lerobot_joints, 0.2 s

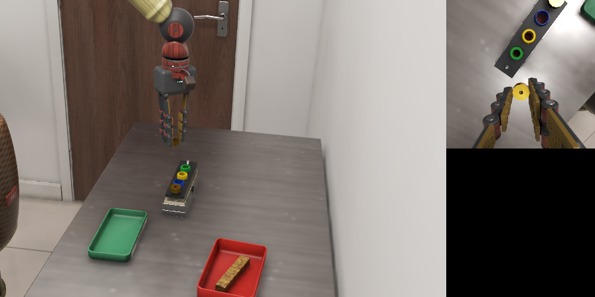R joints -6 16 31 86 0 47 -119, 615 66 132, 0 0 -100, -82 -58 1, 24. Torso joints 243. Camera 821 -1220 747, -6 89 -45, 99 9 5
{"j1.pos": -6.5, "j2.pos": 15.8, "j3.pos": 30.7, "j4.pos": 86.2, "j5.pos": -0.2, "j6.pos": 47.2, "j7.pos": -118.7, "grip.pos": 19, "t1.pos": 242.7}

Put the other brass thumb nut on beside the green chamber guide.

{"j1.pos": -6.2, "j2.pos": 16.9, "j3.pos": 30.7, "j4.pos": 85.1, "j5.pos": -0.5, "j6.pos": 46.5, "j7.pos": -142.7, "grip.pos": 15, "t1.pos": 242.7}
